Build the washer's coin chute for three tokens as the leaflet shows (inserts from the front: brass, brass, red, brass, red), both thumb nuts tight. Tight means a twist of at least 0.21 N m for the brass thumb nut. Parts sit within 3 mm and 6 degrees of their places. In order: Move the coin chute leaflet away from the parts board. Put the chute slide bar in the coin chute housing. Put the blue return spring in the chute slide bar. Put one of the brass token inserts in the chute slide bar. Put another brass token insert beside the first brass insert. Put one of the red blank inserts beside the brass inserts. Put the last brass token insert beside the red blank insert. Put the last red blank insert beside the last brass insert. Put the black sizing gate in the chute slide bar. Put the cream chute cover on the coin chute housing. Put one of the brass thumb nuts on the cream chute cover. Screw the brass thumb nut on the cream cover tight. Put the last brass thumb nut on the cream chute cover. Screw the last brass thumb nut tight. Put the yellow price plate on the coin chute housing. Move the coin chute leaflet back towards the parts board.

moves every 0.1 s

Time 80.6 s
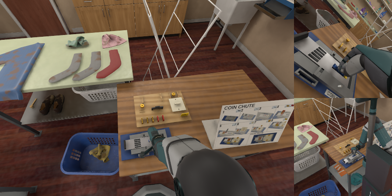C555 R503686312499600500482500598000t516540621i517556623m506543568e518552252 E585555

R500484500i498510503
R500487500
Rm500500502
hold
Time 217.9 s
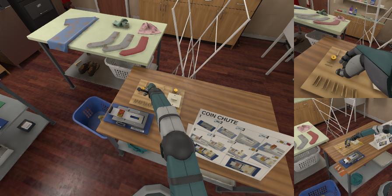C555 R495682393457588519541500591022t515528625i521565626m504565625e518598277 E585555

B545501521
B542501519
B539501518
R501500500 B535501515
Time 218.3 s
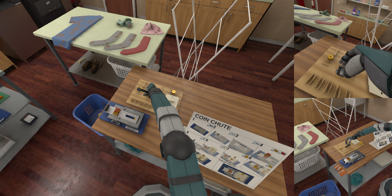C555 R495682393457588519541500591022t515528625i521565626m504565625e517598276 E585555

B531501513
B528500511
B525500509
B521500509
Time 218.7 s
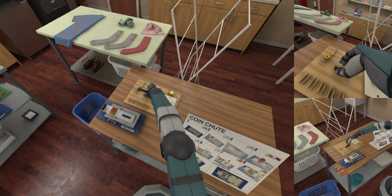C555 R495682393457588519541500591022t515528625i521565626m504565625e518598277 E585555

B516500508
B512500506
B508500505
B505500504
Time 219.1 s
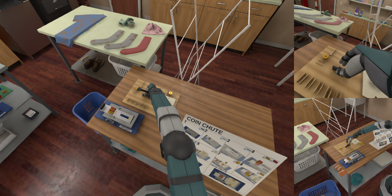C555 R495682393457588519541500591022t515528625i521565626m504565625e518598277 E585555

hold
hold
hold
hold
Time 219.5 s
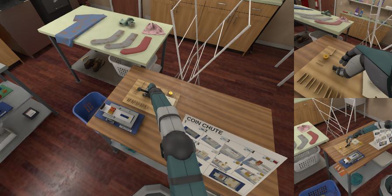C555 R495682393457588519541500591022t515528625i521565626m504565625e519598277 E585555

hold
hold
R505507504500501500500
R510514508
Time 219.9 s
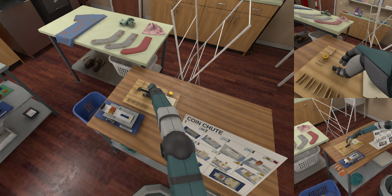C555 R497684394458589519542500591022t515528625i521565626m504565625e519600277 E585555

R510519507500501500500
R506519505501501500500
R503517502
R502514500
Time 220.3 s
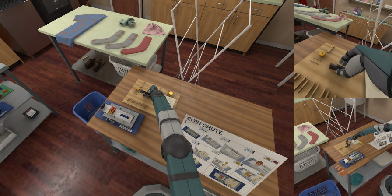C555 R499692396458588520543500590022t515528625i521565626m504565625e520609278 E585555

R501508500
R501503500
hold
hold
Rt500506500i500495500m500495500
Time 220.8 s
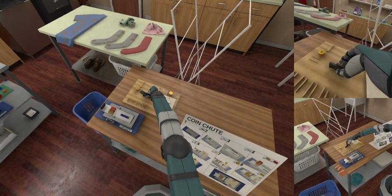C555 R499693396458588520543500590022t515528625i521565626m504565625e520611278 E585555

hold
Rt500506500i500494500m500495500
Rt500506500i500494500m500495500
Rt500505500i500494500m500495500
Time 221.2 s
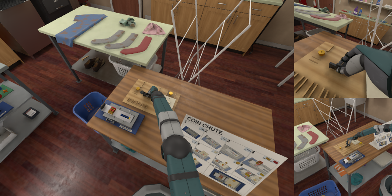C555 R499693396458588520543500590009t515535625i521558626m504559625e520611278 E585555

Rt500506500i500494500m500495500
Rt500501499i500499499m500495500
R499500499t500506498i500496498m500499499
Rt501513496i500492497m500498498
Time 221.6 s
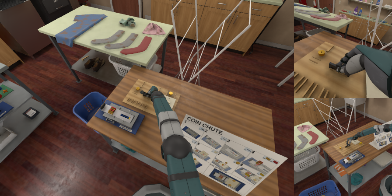C555 R499693396458588520543500590005t515536625i521556626m504556626e520611278 E585555

Rt502519493i499489496m500496497
R500500500
Ri499488495m500494497
hold
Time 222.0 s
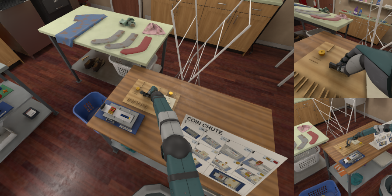C555 R499693396458588520543500590003t515538624i520556626m504556625e520611278 E585555

hold
hold
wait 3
R501498500
R501492500
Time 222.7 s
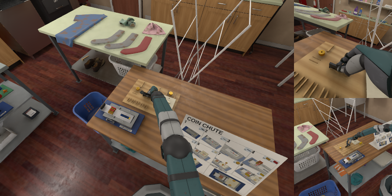C555 R499693396458588520543500590003t515538624i521555626m504556625e520611278 E585555

R500485500
R500477500
R502471500
R511468500499502500500
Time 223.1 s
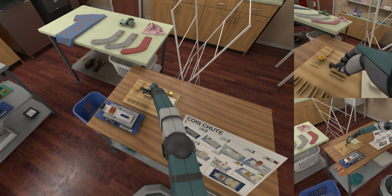C555 R500683396458588521543499590003t515538624i521555626m504556625e521604278 E585555

R523470501499503500500
R535480503500505500500
R542493503500506500500
R538499503500505500500
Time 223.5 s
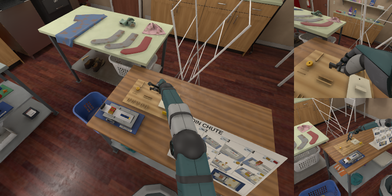C555 R514676397459588523550500587003t515538624i521555626m504556625e526597277 E585555

R528500502500504500500
R515500501
hold
hold
R501499500
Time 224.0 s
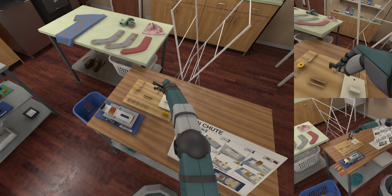C555 R520676398460588524552500585003t515538624i521555626m504556625e529597277 E585555

hold
hold
B499500499
B497500498
B493500496
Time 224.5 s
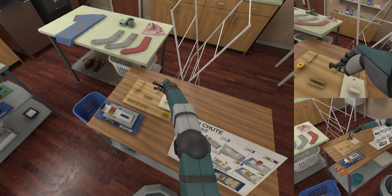C555 R520676398460588524552500585003t515538624i521555626m504556625e529597277 E585555

R499500499 B489500494
B484500492
B480500490
B477500489
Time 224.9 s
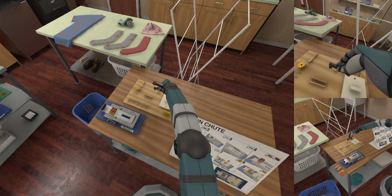C555 R519676398460588524552500585003t515538624i521555626m504556625e529597277 E585555

B473500487
B469500485
B466501482
B462501480
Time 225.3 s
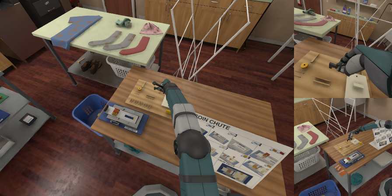C555 R520676398460588524552500585003t515538624i521555626m504556625e529597277 E585555

R502500500 B459501480
B455501479
B452501476
B448501474
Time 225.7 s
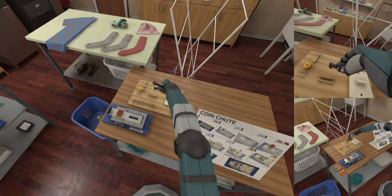C555 R520676398460588524552500585003t515538624i521555626m504556625e529597277 E585555

B446501473
B443502471
B440502469
B438502469
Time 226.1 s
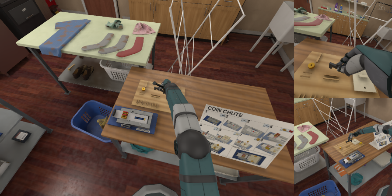C555 R520676398460588524552500585003t515538624i521555626m504556625e529597277 E585555

B435502469
B433502467
B431502466
B429502464
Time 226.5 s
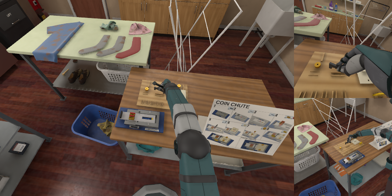C555 R520676398460588524552500585003t515538624i521555626m504556625e529597277 E585555

B427503463
B426503462
B424503463
B423503463
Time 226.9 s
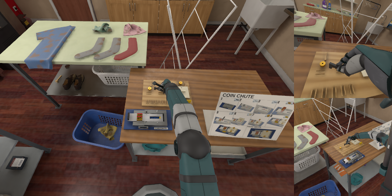C555 R520676398460588524552500585003t515538624i521555626m504556625e529597277 E585555

B423503462
B422503461
R501500500 B421503461
B420503460
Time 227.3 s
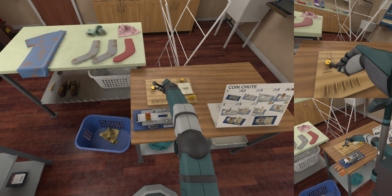C555 R520676398460588524552500585003t515538624i521555626m504556625e529597277 E585555

B420503461
B420503461
B421503461
B422503461
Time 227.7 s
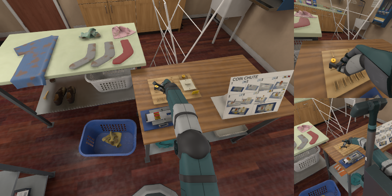C555 R520676398460588524552500585003t515538624i521555626m504556625e529597277 E585555

B422503461
B423503462
B424503462
B425503463
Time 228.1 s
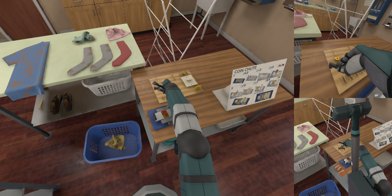C555 R520676398460588524552500585003t515538624i521555626m504556625e529597277 E585555

B426503463
B428503464
B430503466
B433503468
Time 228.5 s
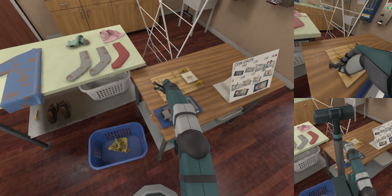C555 R520676398460588524552500585003t515538624i521555626m504556625e529597277 E585555

B434502469
B437502470
B439502471
B442502472
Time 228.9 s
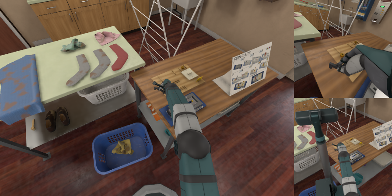C555 R520676398460588524552500585003t515538624i521555626m504556625e529597277 E585555

B444502474
B447502476
B450501478
B454501480
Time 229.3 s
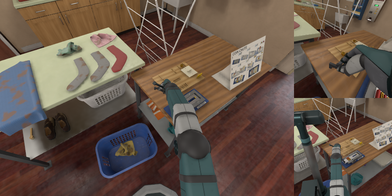C555 R520676398460588524552500585003t515538624i521555626m504556625e529597277 E585555

B458501480
B460501482
R499499500 B464501485
B468500487
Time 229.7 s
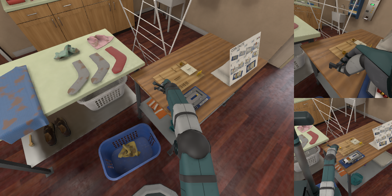C555 R520676398460588524552500585003t515538624i521555626m504556625e528597277 E585555

B472500488
B475500489
B479500490
B483500493
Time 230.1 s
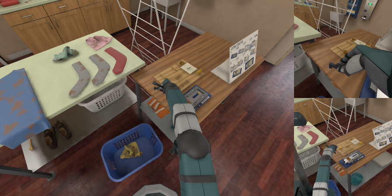C555 R520676398460588524552500585003t515538624i521555626m504556625e529597277 E585555

B486500493
B490500494
B495500496
hold
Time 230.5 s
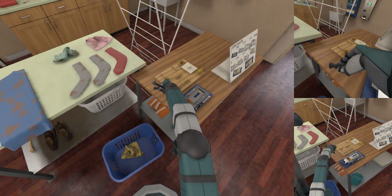C555 R520676398460588524552500585003t515538624i521555626m504556625e529597277 E585555

hold
R514500497500502500500 B500500500
R529500494500504500500
R544499491501506500500
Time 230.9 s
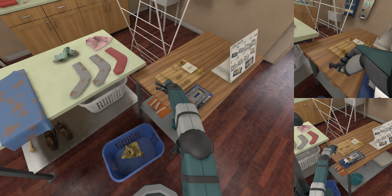C555 R524676397461588525554500584003t515538624i521555626m504556625e532595277 E585555

R552499490501508500500
R556500489500508500500
R557500489500508500500
R558500489500509500500
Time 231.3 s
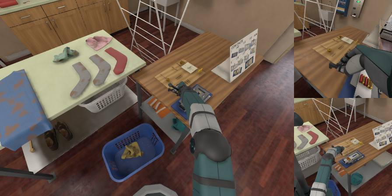C555 R547676393464588530563499577003t515538624i521555626m504556625e540590275 E585555

R558499489500509500500
R557500489500508500500
R555500489500508500500
R547500491501507500500
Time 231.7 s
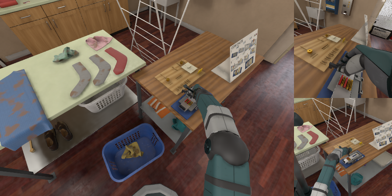C555 R571676388468588535572499569003t515538624i521555626m504556625e550589273 E585555

R536500493501505500500
R520500496
hold
R502499499500500500500
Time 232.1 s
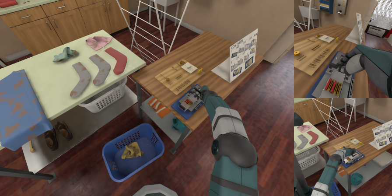C555 R580676387469588537576499565003t515538624i521555626m504556625e554590272 E585555

hold
hold
hold
R500508500
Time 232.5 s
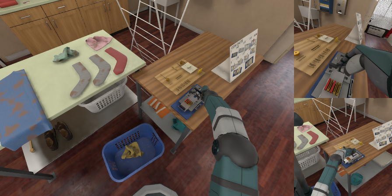C555 R580676387470588537576499565003t515538624i521555626m504556625e554590272 E585555

R502515501500501501500
R502518501
R501516500
R500509499
